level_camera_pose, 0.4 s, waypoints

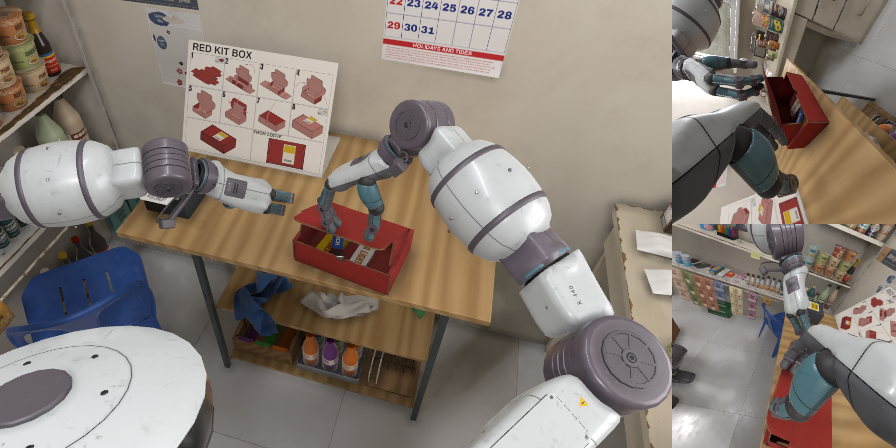R 40 702 663, 1 97 -25, -89 13 44, 55, tips 22 20 153, 30 96 155, 6 96 154. L -147 746 781, 13 73 67, -98 -2 22, 55, tips 22 -20 153, 29 -95 154, 5 -96 154. Base. Camera 1720, 1 72 69, 100 -2 0
R510676416501597475411513544055t500500500i500500500m500500500 L463687445513573567402498522055t500500500i500500500m500500500 B500500500

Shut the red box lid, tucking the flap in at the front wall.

L467685456496589546401490512056
